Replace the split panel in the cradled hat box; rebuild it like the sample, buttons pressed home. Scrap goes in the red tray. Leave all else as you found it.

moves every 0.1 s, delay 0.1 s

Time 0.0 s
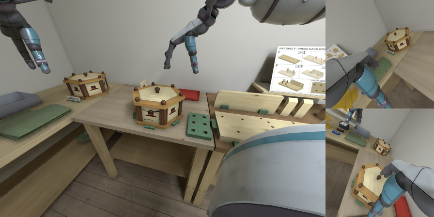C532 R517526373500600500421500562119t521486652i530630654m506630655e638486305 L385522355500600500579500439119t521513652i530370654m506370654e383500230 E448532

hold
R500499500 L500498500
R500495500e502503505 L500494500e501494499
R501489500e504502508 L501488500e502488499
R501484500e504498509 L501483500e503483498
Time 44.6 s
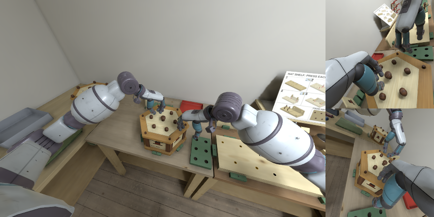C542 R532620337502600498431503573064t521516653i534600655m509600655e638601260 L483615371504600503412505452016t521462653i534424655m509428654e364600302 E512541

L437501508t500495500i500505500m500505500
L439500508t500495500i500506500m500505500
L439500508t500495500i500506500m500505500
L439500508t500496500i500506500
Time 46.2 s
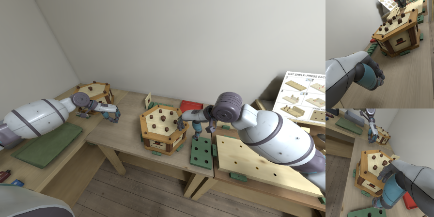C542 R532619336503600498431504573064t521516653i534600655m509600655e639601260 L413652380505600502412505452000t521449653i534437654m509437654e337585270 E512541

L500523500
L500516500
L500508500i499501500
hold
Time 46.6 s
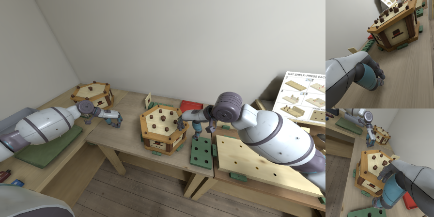C542 R532619336503600498431504573064t521516653i534600655m509600655e639601260 L412661381505600502412505452000t521450653i534437654m509436654e339589270 E512541

Lm500501500
hold
R498500502
R489502512 L500499500t499507501i501492501m500491501
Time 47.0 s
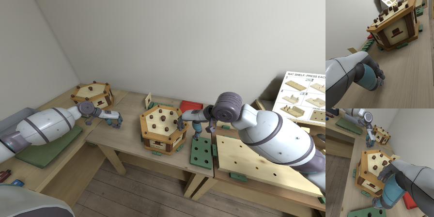C542 R532619337503600498431504573064t521516653i534600655m509600655e638601260 L413661381504600502412505452000t521450653i534437655m509437654e339589270 E512541

R479505522 Lt499523502i503477502m501476502
R475512527 Lt500532500i502463501m500473500
R477520525 L499500501t501526499i500474499m500473499
R486526515 Li498485498
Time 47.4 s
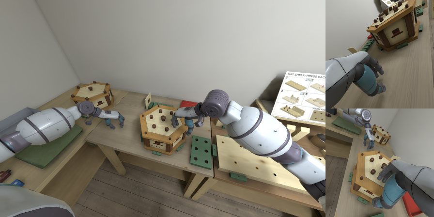C542 R523624346503600497431504573064t521516653i534600655m509600655e629605270 L413661380504600502412505452052t521478653i536404656m509409654e339589270 E512541

R496527505 Lt500506500
R501522499
R503525498
R502526499i500502501m500502501
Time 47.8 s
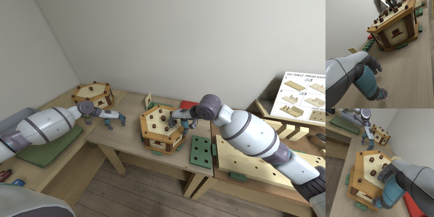C542 R521629350499600501431499573063t522516653i533599654m509599654e628609269 L413661381504600503412505452064t521485653i534400655m509400654e339589272 E512541

Rm500502501 L500499504
R502525499i501503501 L500491504
R502525499m500504502 L500481504
Ri501504502 L501471503501501500500e492480501
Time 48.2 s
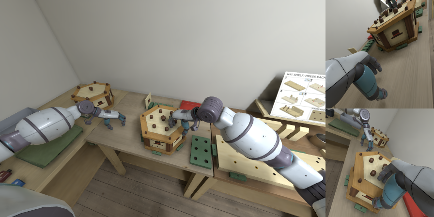C542 R521629350497600503432496573062t521516653i533598653m509598653e629610267 L413657381504600503412505452064t521485653i534400655m509400654e338587271 E512541

Ri501505502m501505502 L503464503504503501500
Rm501505503 L510454504510507504500
Ri501505502m501506503 L518447504516512506500
Ri501506502 L526445505519518507500
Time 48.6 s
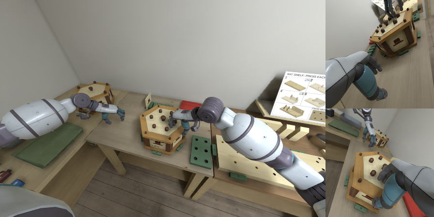C542 R521629349497600503432495573062t521516653i533598654m509598653e629610267 L416639381500599516408506462064t521485653i534400655m509400654e334576271 E512541

Rm501507503 L532451505517522507500
Ri501506502 L540464509512526506500
Ri501506502 L547477513507529504500
L552490515502532503500
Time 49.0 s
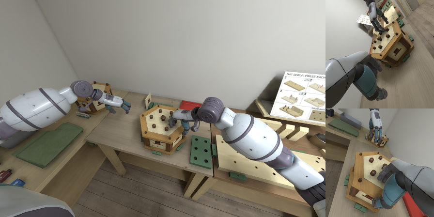C542 R521629350497600503432495573063t521516653i534599655m509600654e629610267 L433622384502593536400502499064t521485653i534400655m509400654e340584280 E512541

Ri501506501m500506502 L554496516499533503500
Ri501507501m500507502 L555499516497532503500
L555500516497532504500
Ri501508501 L555500515497532504500
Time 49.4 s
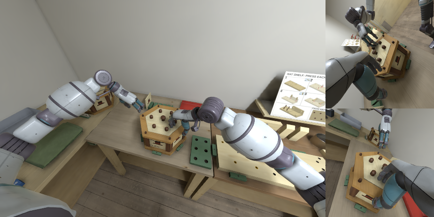C542 R521629349497600503432495573063t521516653i533599655m509599654e629610267 L456621388514594531411498545064t521485653i534400655m509400654e362597304 E512541

Rm501508502 L554501515497532504500
L547510514497527503500
L537521512498521503500
Ri501508500 L520530508498512502500
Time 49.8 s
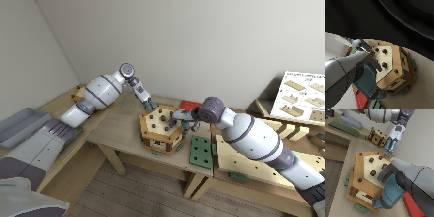C542 R521629349497600503431495573063t521516653i534600655m509600654e629610267 L476624392520596521436497577064t521485653i534400655m509400654e385599322 E512541

L506531505
L498526504e498505495
Rm500507503 L498530504501499501500
L498530506
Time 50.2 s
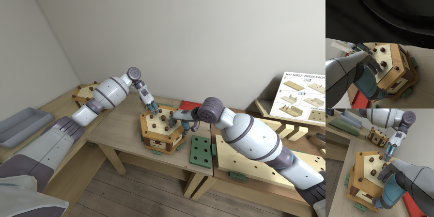C541 R521629351498600504432496573066t522516653i533602654m509602654e629610268 L478629393522596517439500579063t521485653i531403653m509400654e389601325 E512541

Rm501505503 L499530507i503496502
Li503495503
Ri502505501m501504503 Li504494504
Li504493504
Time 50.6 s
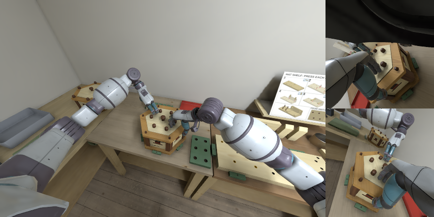C541 R521629350497600504432495573065t521516653i533602654m509602654e629610268 L478629393524596515439503579062t521485653i530404653m509400654e389601325 E512541

Ri502504501m501504503 Li505492503
R499523503m501504503 L500527507t500498500i505498502m500501501
R499513503m501504503 L500513507t500494500i504503501m500505501
R500500503 L500495506506498505500m500505500
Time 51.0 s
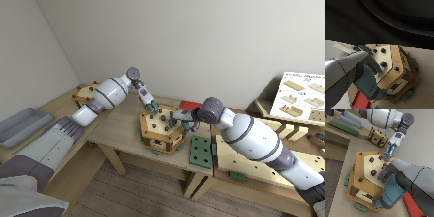C541 R521629349498600503432496573066t521516653i533602655m509602655e629610268 L478628392523596514439503579060t521483654i531404654m509401655e389601324 E512541

R501482501m501503503 L503476503504493504500t500495500i503504501m500506500
R504467497i500499500m501502502 L506461496502486502500t500496500i501505500m500505500
R514471483i499496499m500498499 L512469486498477501500t500500499i500501500m500501500
R525493470i499495499m499496497 L517492479494469500500t500494499i499504499m500503499
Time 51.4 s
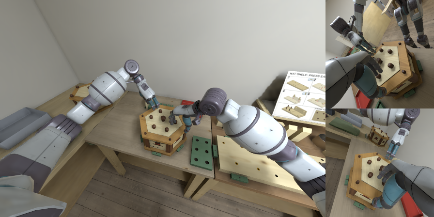C542 R524617345502600499431502573067t521516653i535603655m510604657e631603269 L481615388517597519425500566049t521477653i534408655m509408655e386597321 E512541

R526507471m499496498 L520506477492466499500t500499500i500502500m500501500
R519507481 L520506480492465499500t500498500i500502500m500502500
R509507492 L518507483492465498500t501491499i500505499m500506499e484508481
L518509483491465498500t500499500i500499500m499500500
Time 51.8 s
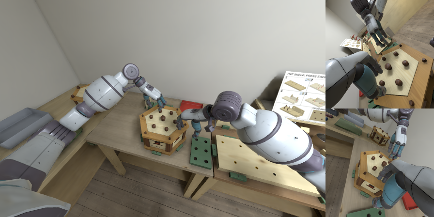C542 R532619337502600499431503573064t521516653i534600654m509600655e638602260 L488615380508599515402505521042t522474653i534411654m509411654e379602315 E512541

L517507481491465498500i500498500m500499500
L518507480492465498500
L518506481493468498500
L516506484493472498500
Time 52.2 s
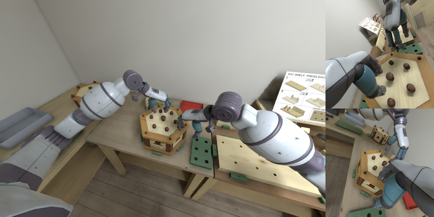C542 R532619337503600498431503573064t521516653i534600654m509600655e638602260 L496616373504600507404506471044t521474653i534409655m509410654e378605311 E512541

L511509490495480499500
L506512494497489499500
L502511497499495500500
L500508499
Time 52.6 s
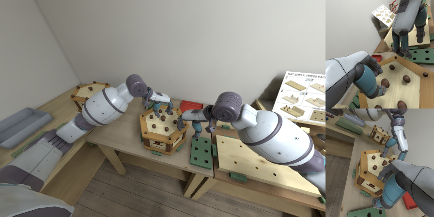C542 R532619337503600498431503573064t521516653i534600654m509600655e638602260 L499618369505600503412505452044t521474653i534409655m509410654e379608309 E512541

L500506499
hold
hold
hold
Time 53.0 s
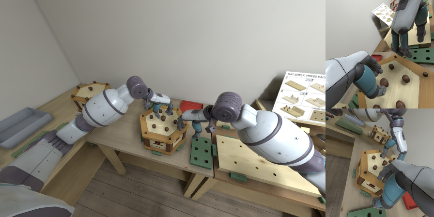C542 R532620337503600498431503573064t521516653i534600654m509600655e638602260 L499619369504600503412505452044t521474653i534409655m509410654e379608309 E512541

hold
hold
R500503499 L500503500
R500504499 L500504499
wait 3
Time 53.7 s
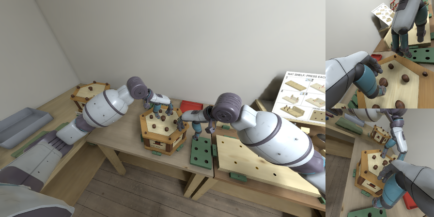C542 R532620337503600498431503573064t521516653i534600654m509600655e638602260 L499620369504600503412505452044t521474653i534409655m509410654e379609309 E512541

L499509500t500498500i500503500m500502500
L500515500499500500500t500495500i500505500m500505500
L500518499
L500514499t500496500i500505500m500505500
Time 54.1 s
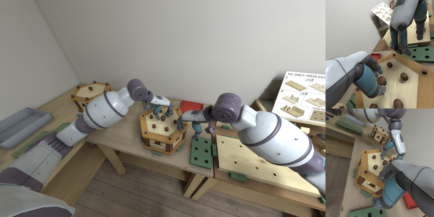C542 R532620336503600498431504573064t521516653i534600654m509600655e638602259 L499625369504600502412505452036t522470653i534413655m509414654e379610307 E512541

L500510499t500497500i500505500m500505500
L500504500t500497500i500505500m500505500
Lt500497500i500505500m500505500
Lt500496500i500505500m500505500
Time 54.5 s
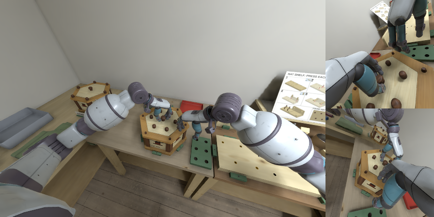C542 R532620337503600498431503573064t521516653i534600654m509600655e638602260 L499627368504600502412505452028t522467653i534419655m509419654e378611306 E512541

Lt499500500i500505500m499500500
Lt500497499i500502499m500502499
Lt501488497i499505498m500506497
Lt501483496i499506498m500508497
Li499507498
Lm499508497
Li499508498
L500499500
L500493500m500508498
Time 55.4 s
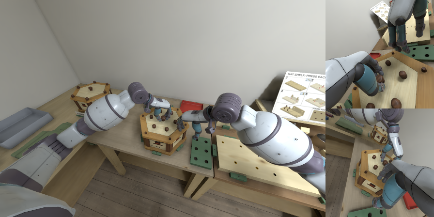C542 R532620336503600498431504573064t521516653i534600654m509600655e638602259 L499627368504600502412505452023t522465653i534422654m509421654e378611306 E512541

L500486500
L500480500t501484496
L500479499t502483495i498508497m500509496
L500482499t502480494i498509497m500510496
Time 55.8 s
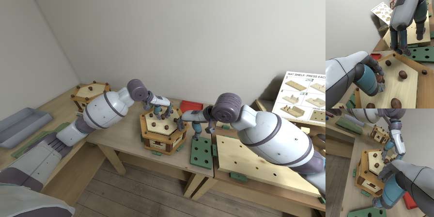C542 R532620336503600498431504573064t521516653i534600654m509600655e638602259 L499621368504600502412505452023t522465653i534422654m509421655e379609309 E512541

L500488500t502478494i498510497m499511496
L500494500
L500497500
Lm500511495
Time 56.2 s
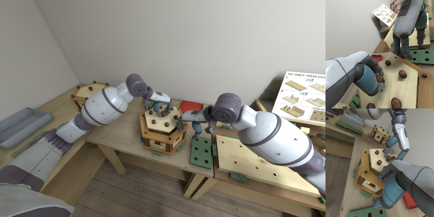C542 R532621336503600498431504573064t521516653i534600654m509600655e638602259 L499617368504600502412505452022t522464653i534422654m508421655e379607310 E512541

hold
hold
hold
L500499500
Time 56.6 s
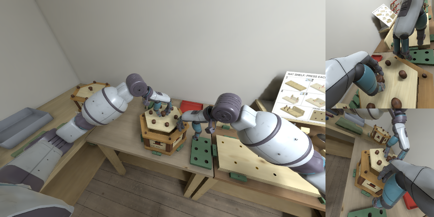C542 R532621336503600498431504573064t521516653i534600654m509600655e638602259 L499617368504600502412505452022t522464653i534422654m509422654e379607310 E512541

L500498500
L500497500
hold
hold
hold
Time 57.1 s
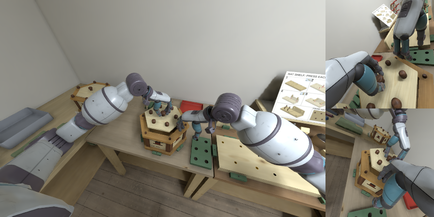C542 R532621336503600498431504573064t521516653i534600654m509600655e638602259 L499616368504600502412505452022t522464653i534422654m509422654e379607310 E512541

L486500502
L469500504
L451499506500500499500
L441499506
L435499508
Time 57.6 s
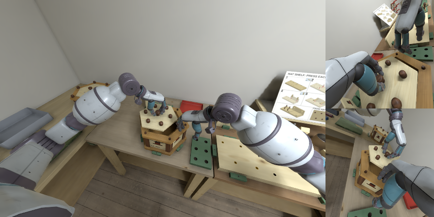C542 R532621336502600498431503573064t521516653i534600654m509600655e638602259 L484616370505600502412505452022t522464653i534422654m509422654e365602301 E512541

R500500500 L434499508
L435499509
L435500509
L434500508
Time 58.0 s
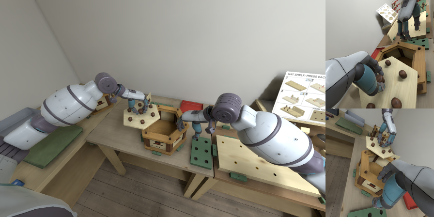C542 R532621337502600498431503573064t521516653i534600654m509600655e638602259 L457616374506600502412506452022t522464653i534422654m509422654e348590287 E512541

L433499508
L434499508
L436503508
L444517507
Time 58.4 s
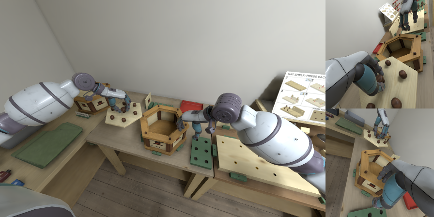C542 R532621337502600498431503573064t521516653i534600654m509600655e638602259 L429616378506600502412506452022t522464653i534422654m509422654e336576275 E512541

L455533506
L474551503
L491561502500500501500
L500565500
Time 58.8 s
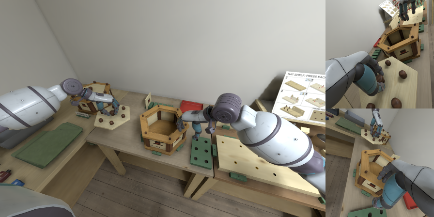C542 R532621337503600498431503573064t521516653i534600654m509600655e638602259 L412632380506600502412506452022t522464653i534422654m509422654e335578270 E512541

L501561500e509528499
L501550499e508523499
L501539499e507519498
L501526499e506514499
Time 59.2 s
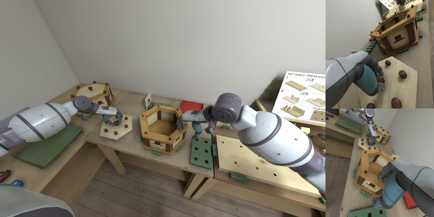C542 R532620336503600498431504573064t521516653i534600654m509600655e638602259 L412656380505600502412505452022t522464653i534422654m509422654e339589269 E512541

L500517500e504509500
L501508500e502504500
L501502500
L500499500
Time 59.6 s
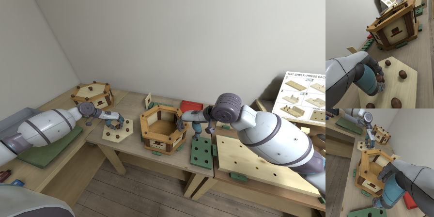C542 R532621337503600498431504573064t521516653i534600654m509600655e638602259 L413663380505600502412505452021t522463653i534423654m509422654e340591269 E512541

hold
hold
hold
hold
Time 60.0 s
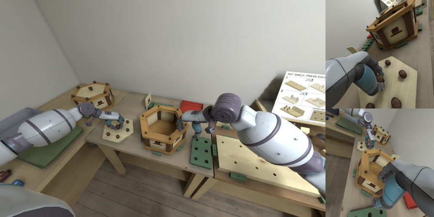C542 R532621337503600498431504573064t521516653i534600654m509600655e638602259 L413663380505600502412505452020t522463653i534423654m509422654e340591269 E512541

L500498500t500479493i498512496m500511496
hold
hold
hold
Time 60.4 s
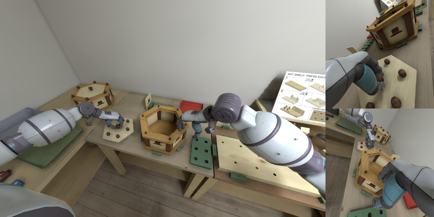C542 R532621337503600498431504573064t521516653i534600654m509600655e638602259 L413663380505600502412505452016t522460652i534424654m509423654e340591269 E512541

R489501511 L500500500t500486496i498509497m499508497
R478503522 L500501500t500495499i499503499m500503499
R473511527 Lt501500500i500499500m500499500
R476519524 Lt501501500
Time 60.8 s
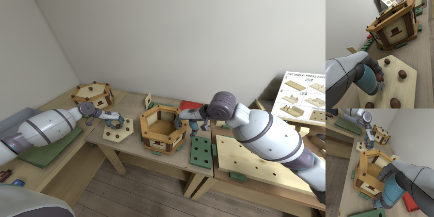C542 R526622343502600497431504573064t521516653i534600654m509600655e631605268 L412663380504600502412505452017t521460652i534423654m509422654e340592270 E512541

R486525514 Lm500500499
R495526504 L501498499t500502500i500500499m500500499
R501521499 L501496499t500503500i500498500m500498500
R501515498 L501495499t500508500i500492500m500492500
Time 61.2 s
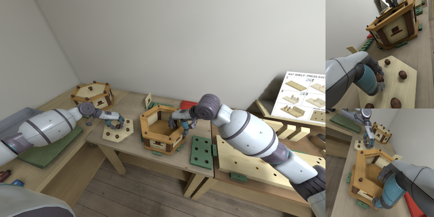C542 R521632348503600497431504573064t521516653i534600654m509600655e627610268 L413663380505600502412505452022t522463652i534421654m509420654e340591269 E512541

R500509500 L499490500t500513500i499487500m500487499
R500506501 L499483500t500517501i499485500m500485500
L499473500i500489500m500489500
L501465499502501501500t500510501i500492501m500492501
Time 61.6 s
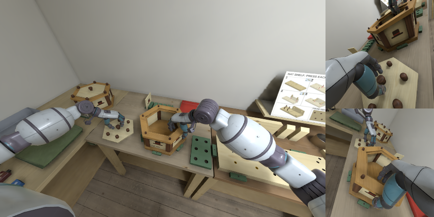C542 R521636348503600497431504573064t521516653i534600654m509600655e627611267 L413658380505600502412505452052t522478653i533406654m509406654e338587269 E512541

R500499499 L508453499508506503500t500504500i500495500
L518446499515512506500
L525444500519517508500i500499500
L530448502519520507500
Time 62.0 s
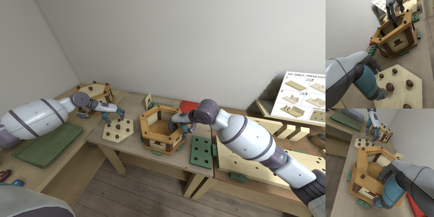C542 R521635348503600498431504573064t521516653i534600654m509600655e627611267 L417637381500598517407506464064t522484653i533400654m510400655e335577269 E512541

L538461504514524505500
L544473507509528504500
L548486510504530504500
L550494511500530504500
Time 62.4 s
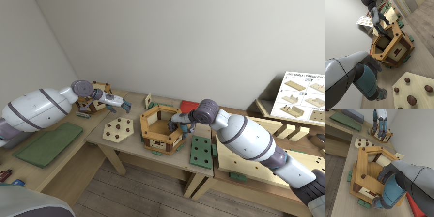C542 R521636348503600498431504573064t521516653i534600654m509600655e627611267 L434622383503593536400503501064t522484653i534400655m510400655e343588281 E512541

L553498511497531503500
R501500500 L555498511497532503500
L556498511497533504500
L557499511497533504500
